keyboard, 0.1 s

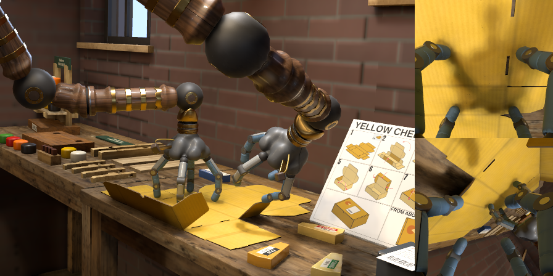R 140 338 1468, -45 69 57, -43 -72 54, 99, tips 0 -59 178, 60 0 179, 0 60 179, -60 0 179. L -45 432 1633, 0 100 0, -99 0 11, 146, tips 0 82 179, 85 1 179, 0 -83 179, -85 0 179. Base. Camera 452, 1 16 99, 100 -4 0

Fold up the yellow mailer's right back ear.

R> a8 r5 w10 x4 L> index -1 0 0 ring 1 0 0
